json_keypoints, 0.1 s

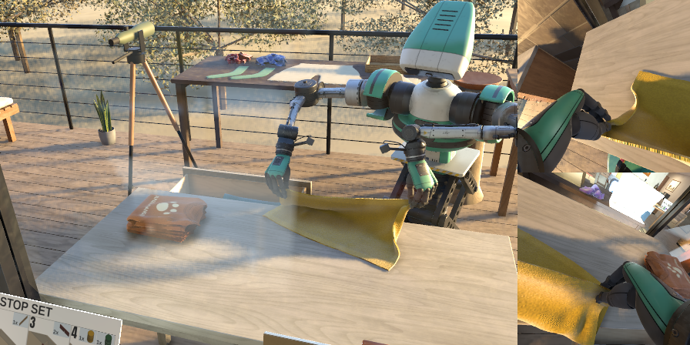R 537 -320 882, 0 19 -98, 100 6 1, 0, tips 15 39 126, 21 54 127, 6 50 127, -13 47 122, -28 49 109. L 431 104 939, -12 -18 -98, -52 -83 21, 0, tips 14 -40 125, 21 -55 127, 3 -55 127, -12 -47 122, -27 -49 109. Base. Camera 1762 600 1733, -68 -58 -45, -63 77 -4
{"right": {"points": [537.8, -342.0, 1000.3, 527.3, -320.2, 882.4, 547.2, -318.9, 882.5], "thumb": [15.2, 39.3, 126.2], "index": [21.4, 53.7, 126.6], "middle": [5.6, 50.4, 126.9], "ring": [-12.8, 47.3, 122.0], "little": [-27.9, 49.3, 108.7]}, "left": {"points": [445.5, 124.7, 1056.7, 425.9, 95.3, 941.5, 436.3, 112.0, 937.3], "thumb": [14.1, -39.5, 124.8], "index": [20.8, -54.6, 126.6], "middle": [2.9, -54.6, 126.5], "ring": [-12.5, -46.9, 122.1], "little": [-27.0, -49.2, 109.0]}, "base": [0.0, 0.0, 0.000]}

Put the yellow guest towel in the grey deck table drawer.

{"right": {"points": [546.9, -339.4, 983.7, 536.0, -318.8, 865.6, 556.3, -317.0, 865.8], "thumb": [21.1, 88.0, 100.3], "index": [18.3, 26.6, 113.9], "middle": [5.6, 36.5, 118.6], "ring": [-12.8, 47.2, 122.0], "little": [-27.8, 49.1, 108.7]}, "left": {"points": [445.6, 124.8, 1056.7, 426.0, 95.5, 941.5, 436.3, 112.1, 937.3], "thumb": [20.3, -80.3, 101.5], "index": [18.5, -29.2, 114.6], "middle": [4.8, -40.6, 119.2], "ring": [-12.5, -47.1, 122.0]}, "base": [0.0, -0.1, 0.000]}
